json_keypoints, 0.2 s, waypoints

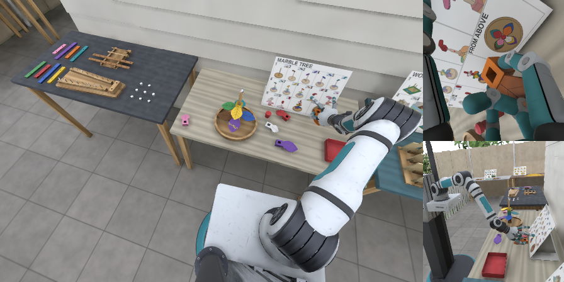R 784 -269 816, 77 13 -62, -59 50 -63, 85, tips 0 -106 138, 23 -8 148, -12 -17 93, -16 18 147, -97 -32 140. Camera 7 200 1649, 47 11 -88, 23 -97 0
{"arm": {"points": [691.0, -285.3, 890.3, 814.8, -295.5, 849.1, 752.9, -243.0, 783.0], "thumb": [0.0, -106.4, 138.1], "index": [23.0, -7.8, 147.7], "middle": [-12.0, -16.8, 92.8], "ring": [-15.6, 18.3, 147.5], "little": [-97.5, -31.5, 140.2]}}

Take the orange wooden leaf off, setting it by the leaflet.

{"arm": {"points": [697.4, -304.3, 853.6, 816.6, -317.1, 808.1, 765.6, -269.8, 750.7], "thumb": [0.0, -106.2, 137.8], "index": [9.1, 0.6, 140.6], "middle": [-11.9, -16.8, 92.8], "ring": [-3.2, 7.1, 139.7], "little": [-97.4, -31.5, 140.3]}}
